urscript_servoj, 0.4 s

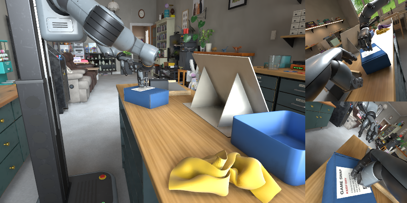R joints 30 58 -60 124 77 -41 -34, 398 -29 898, 0 18 -98, 1 98 18, 0, tips 15 48 121, 24 50 124, 6 51 124, -13 52 121. L joints 14 100 -70 132 28 18 32, 360 199 937, 6 -41 -91, -57 73 -37, 59, tips 18 -28 122, 29 -104 124, 6 -105 125, -13 -40 66. Torso joints 747. Base. Camera 194 -1040 1096, 25 93 -27, 97 -26 -1
servoj([0.5168, 1.0122, -1.0517, 2.1595, 1.3499, -0.7161, -0.6012]) # right
rq_move(255) # right
set_thumb([0.015, 0.048, 0.121]) # right
set_index([0.024, 0.050, 0.124]) # right
set_middle([0.006, 0.051, 0.124]) # right
set_ring([-0.013, 0.052, 0.121]) # right
servoj([0.2363, 1.7457, -1.2218, 2.2954, 0.4932, 0.3195, 0.5546]) # left
rq_move(97) # left
set_thumb([0.018, -0.028, 0.122]) # left
set_index([0.029, -0.104, 0.124]) # left
set_middle([0.006, -0.105, 0.125]) # left
set_ring([-0.013, -0.040, 0.066]) # left
set_torso([0.747])
set_base([0.000, 0.000, 0.0000])

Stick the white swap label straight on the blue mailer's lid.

servoj([0.4649, 1.0243, -1.0790, 2.2201, 1.2467, -0.6929, -0.5409]) # right
set_thumb([0.023, 0.078, 0.101]) # right
set_index([0.022, 0.028, 0.112]) # right
set_middle([0.006, 0.039, 0.117]) # right
servoj([0.2387, 1.7440, -1.2234, 2.2933, 0.4903, 0.3193, 0.5580]) # left
set_index([0.029, -0.103, 0.125]) # left
set_middle([0.006, -0.105, 0.124]) # left
set_base([0.000, 0.000, 0.0001])
